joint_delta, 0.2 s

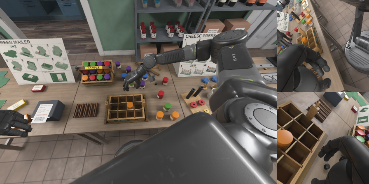R joints 85 54 -113 100 112 -32 -46, 429 -181 910, 0 3 -100, 29 96 3, 46, tips 15 16 125, 24 78 126, 7 77 126, -10 40 66, -22 39 59. L joints 114 75 -122 104 -48 77 91, 334 319 1048, 0 0 -100, 33 94 0, 10, tips 15 -34 125, 24 -60 125, 6 -59 125, -10 -40 66, -21 -39 59. Torso joints 379. Base. Head -27 56. Camera 55 -32 1459, 50 -25 -83, -45 -89 0

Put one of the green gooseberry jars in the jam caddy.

R457479572372589413355501t500500500i500500500m500500500r500500500l500500499 L500500500500500500500499t500499500m500500500l500500500 B500500500
